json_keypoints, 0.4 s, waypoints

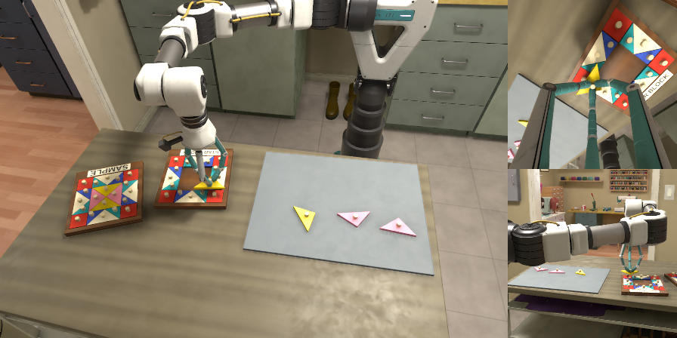R 591 -426 65, 0 0 -100, -97 -23 0, 7, tips 0 -9 199, 9 6 199, -8 5 199. Base. Camera 1143 -126 758, -65 -21 -73, -23 97 -7
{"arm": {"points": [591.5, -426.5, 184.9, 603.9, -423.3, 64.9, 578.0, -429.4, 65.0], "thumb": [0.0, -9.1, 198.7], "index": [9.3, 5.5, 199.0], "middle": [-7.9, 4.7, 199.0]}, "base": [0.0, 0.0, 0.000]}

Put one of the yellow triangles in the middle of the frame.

{"arm": {"points": [580.9, -482.6, 174.8, 589.8, -480.8, 54.7, 570.4, -485.6, 54.9], "thumb": [0.0, -2.3, 196.2], "index": [-0.1, -0.5, 195.6], "middle": [1.3, -0.2, 195.2]}}
